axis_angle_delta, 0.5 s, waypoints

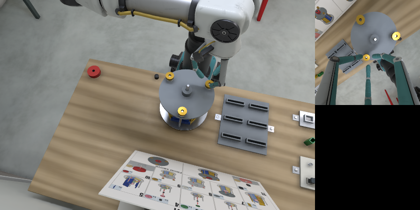R 415 90 183, 0 0 -100, -88 -47 0, 35, tips 0 -24 199, 21 11 199, -19 14 200. Camera 782 75 738, -37 -17 -91, -35 94 -3

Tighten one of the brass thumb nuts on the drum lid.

position: 0.5 -4.3 1.4; rotation: 0.00 0.00 1.00 63.8; gripper: 3.8; thumb: 0.0 -0.1 0.0; index: 0.0 0.0 0.0; middle: -0.2 -0.1 0.0
